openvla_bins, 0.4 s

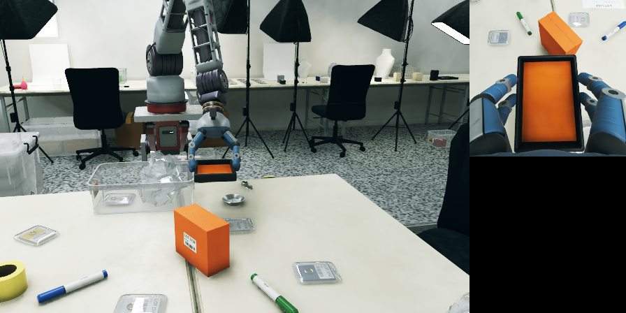R -55 23 1043, 4 94 -33, -100 2 -7, 96, tips 18 -56 147, 18 56 147, -18 60 146, -18 -60 146. Camera 512, 0 -95 -30

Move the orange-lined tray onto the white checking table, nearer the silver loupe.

191 127 169 126 122 127 195 128 128 128 128 128 128 128 125 128 128 130 127
